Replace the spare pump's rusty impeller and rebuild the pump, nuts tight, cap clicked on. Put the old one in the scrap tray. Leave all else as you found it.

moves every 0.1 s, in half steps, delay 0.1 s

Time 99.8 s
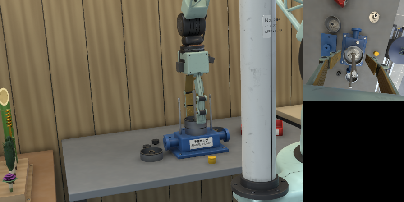C512 R538598632500600499524499403105e556426556

hold
hold
hold
hold
hold
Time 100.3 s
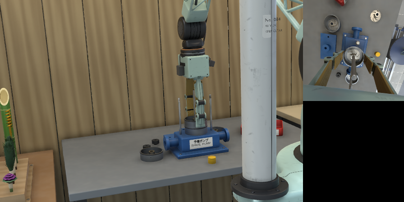C512 R538600632500600500524500403085e556426557

hold
R500484500
R500466500
R500436500
R500412500
R500388500
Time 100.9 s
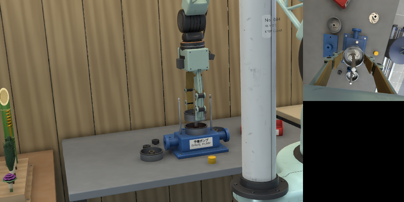C512 R538592632500600501524501403085e557422554

R500378500
R500386500
R498404501
R492430497
R482450490
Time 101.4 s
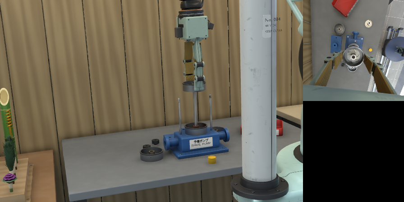C512 R537562632500600500524500403085e560407540

R458466475
R434470458
R409478441
R397490433
R391502431
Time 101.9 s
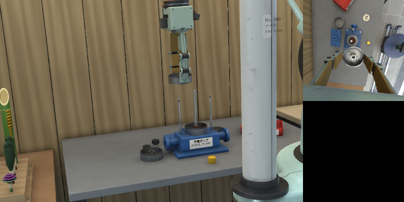C512 R521556622501600501524501403085e553402533

R394514432
R399534434
R405556438
R418580447
R432596457
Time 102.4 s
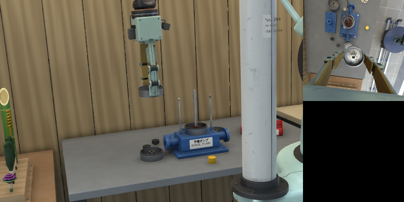C512 R493567604502600501524500403085e534404526

R447610467
R460620475
R472624482
R481626487
R490626492
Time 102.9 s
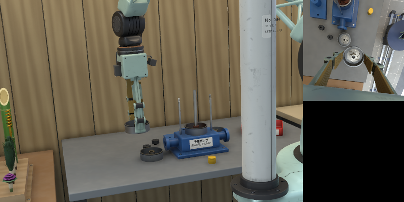C512 R482598597501600500524499403085e520420536

R496624495
R500604500
R503582501
R503552501
R503532501
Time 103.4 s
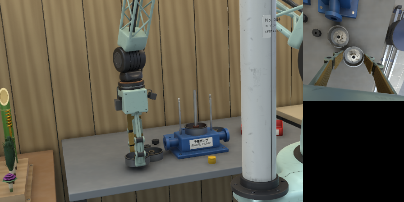C512 R481623597500600500524500403085e513437546

hold
R501502502
hold
hold
R500502500500500500517
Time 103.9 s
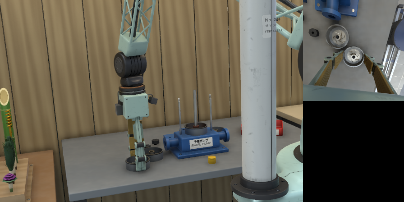C512 R482625597500600500524500403085e513438547

hold
hold
hold
hold
hold
R500484500
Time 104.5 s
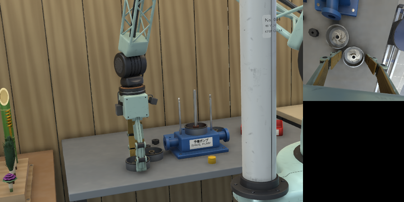C512 R482625597500600500524500403102e513438547

R500458500
R502424499
R503396501
R504376505500500500460
R510370507497500499460
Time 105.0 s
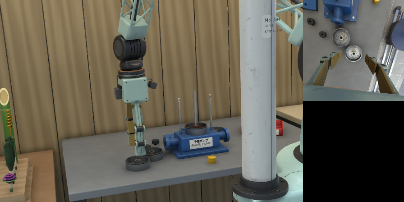C512 R482608597500600501524501403102e517428541

R518372511497500499460
R528376518497500499460
R540378525497500499460
R552386536497500499464
R567402546
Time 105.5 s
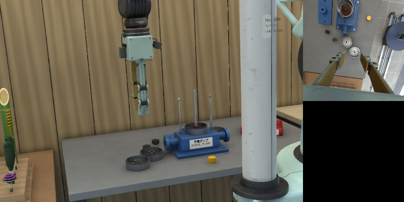C512 R491572602499600501524501403062e533405528

R582418553
R596442561
R606464568
R610484571
R610500572
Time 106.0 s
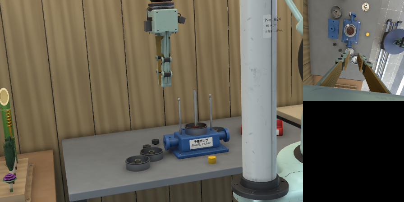C512 R512558616499600500524500403033e546401529

R607512570
R600524564
R577536548
R544548528
R516570510
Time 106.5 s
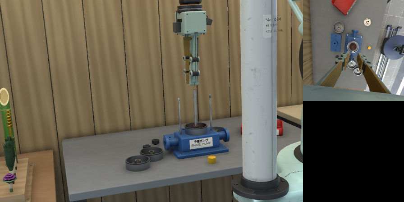C512 R537563631498600499524499403033e560406540

R503600501
R500622500
R500630500
R500618500
R499598498
